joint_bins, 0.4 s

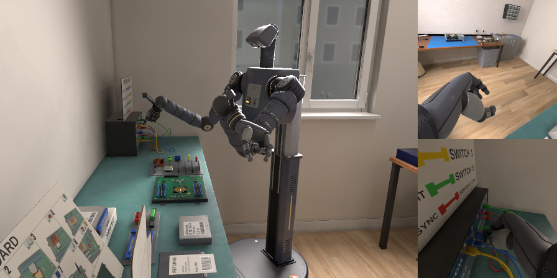R joints 24 28 7 94 -22 -97 103, 545 -563 174, 51 -25 -82, -40 -92 3, 0, tips 15 44 125, 16 57 127, 7 45 63, -10 42 56, -22 42 51. L joints 45 9 28 91 -72 -104 102, 458 610 287, 28 61 -74, 91 -42 0, 17, tips 15 -24 124, 15 -70 125, 6 -43 74, -10 -40 66, -22 -39 59. Torso joints 788. Base. Camera 963 1391 577, -39 -89 -25, -92 40 1

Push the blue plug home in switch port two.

132 128 126 123 127 130 128 1 128 128 128 128 128 128 128 128 128 128 128 128 128 128 128 128 128 128 128 128 128 128 46 128 128 128 128 128 128 128 128 128 128 128 128 128 128 128 128 128 128 128
